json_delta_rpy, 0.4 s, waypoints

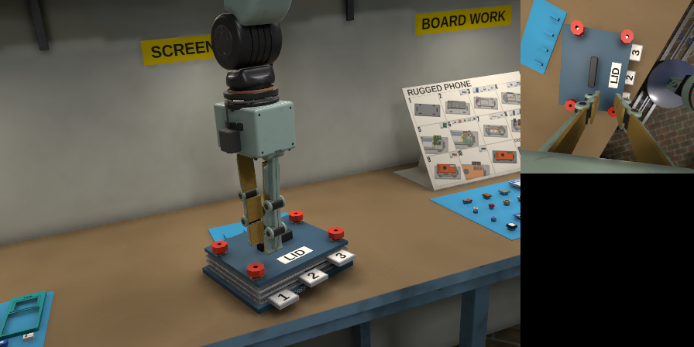R 222 -604 915, 0 0 -100, -31 95 0, 37. Base. Camera 442 106 1277, -29 -91 -31, -94 33 -9

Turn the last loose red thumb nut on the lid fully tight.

{"arm": {"position": {"x": -19.0, "y": -22.0, "z": -0.2}, "rotation": {"roll": -0.3, "pitch": 0.4, "yaw": 36.0}}}
